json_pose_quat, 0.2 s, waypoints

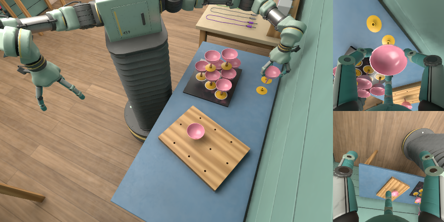R 437 -328 386, 0 0 -100, -57 82 0, 142, tips 0 -82 147, 71 41 147, -71 41 147. L 397 646 163, 0 0 -100, 81 59 0, 75, tips 0 45 146, 40 -23 147, -40 -23 146. Base. Camera 986 0 952, -54 6 -84, 23 97 -8
{"right": {"position": [0.437, -0.328, 0.386], "rotation": [0.001, -0.300, 0.954, 0.000], "gripper": 0.142, "thumb": [0.000, -0.082, 0.147], "index": [0.071, 0.041, 0.147], "middle": [-0.071, 0.041, 0.147]}, "left": {"position": [0.397, 0.646, 0.163], "rotation": [0.000, 0.454, 0.891, -0.001], "gripper": 0.075, "thumb": [0.000, 0.045, 0.146], "index": [0.040, -0.023, 0.147], "middle": [-0.040, -0.023, 0.146]}, "base": [0.000, 0.000, 0.000]}

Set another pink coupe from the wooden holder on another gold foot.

{"left": {"position": [0.395, 0.650, 0.163], "rotation": [-0.002, 0.448, 0.894, 0.002], "gripper": 0.061, "thumb": [0.000, 0.033, 0.144], "index": [0.023, -0.013, 0.143], "middle": [-0.023, -0.013, 0.142]}}
